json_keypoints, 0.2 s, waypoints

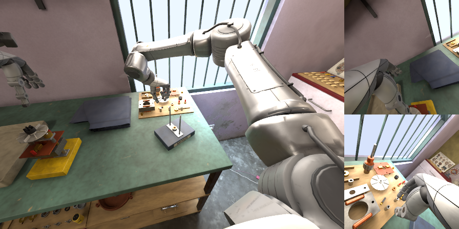R 676 -251 104, 0 -1 -100, 17 -98 1, 25, tips 15 30 134, 26 71 135, 7 71 135, -11 44 71. L 659 190 275, 0 0 -100, -100 0 0, 104, tips 9 10 133, 25 -112 135, 6 -113 135, -11 -113 131. Base. Head -27 41. Camera 132 -39 496, 67 -35 -65, -46 -89 0
{"right": {"points": [676.0, -248.8, 223.5, 671.8, -228.4, 103.2, 679.6, -272.7, 103.9], "thumb": [15.1, 29.8, 134.4], "index": [25.7, 70.8, 135.4], "middle": [6.6, 71.3, 135.2], "ring": [-10.8, 43.6, 71.1]}, "left": {"points": [658.9, 190.3, 395.3, 596.8, 190.4, 275.4, 720.5, 190.5, 275.2], "thumb": [8.8, 9.9, 133.1], "index": [24.9, -112.5, 134.8], "middle": [6.5, -112.5, 135.3], "ring": [-11.4, -113.3, 131.3]}, "base": [0.0, 0.0, 0.000], "head": [-0.475, 0.708]}

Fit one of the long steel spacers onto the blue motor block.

{"right": {"points": [675.4, -248.8, 199.6, 671.9, -228.9, 79.3, 679.3, -272.9, 80.0], "thumb": [15.5, 29.9, 134.4], "ring": [-10.8, 43.6, 70.8]}, "left": {"points": [658.8, 190.1, 395.4, 596.6, 190.3, 275.6, 720.3, 190.4, 275.2]}}
